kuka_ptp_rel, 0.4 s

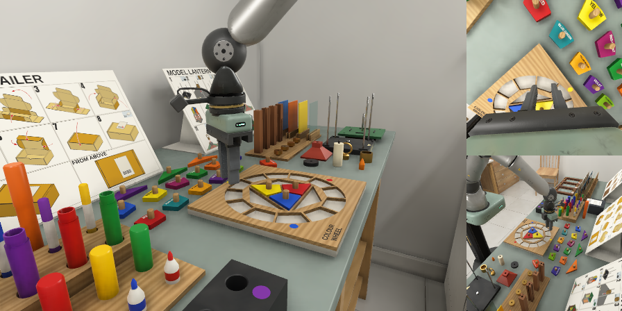R joints 20 45 34 101 -34 45 -24, 568 45 843, 0 0 -100, 82 -57 0, 28. Torso joints 504. Base. Camera 284 486 1040, 50 -81 -29, -85 -52 -3

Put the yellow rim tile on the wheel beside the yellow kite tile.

PTP_REL {A1 -6.52, A2 10.84, A3 -0.23, A4 -22.68, A5 0.71, A6 11.43, A7 -4.95}
